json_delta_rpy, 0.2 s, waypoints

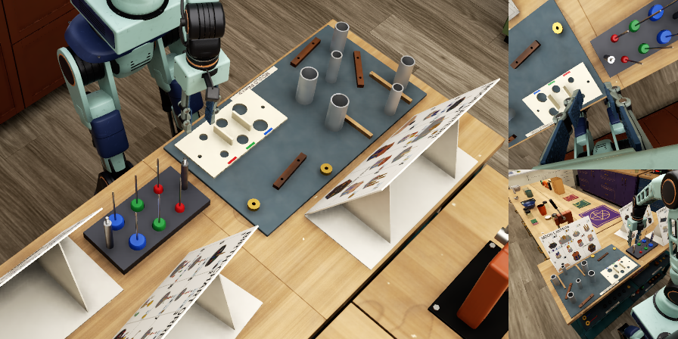R 435 -117 188, 1 -1 -100, -12 -99 1, 43. Base. Camera 1296 -801 1539, -41 42 -81, 62 78 9

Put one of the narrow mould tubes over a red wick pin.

{"arm": {"position": {"x": -3.0, "y": 52.0, "z": -3.5}, "rotation": {"roll": 0.5, "pitch": 0.2, "yaw": 0.0}}, "base": {"forward": -0.1, "left": -0.1, "turn_left": 0.0}}
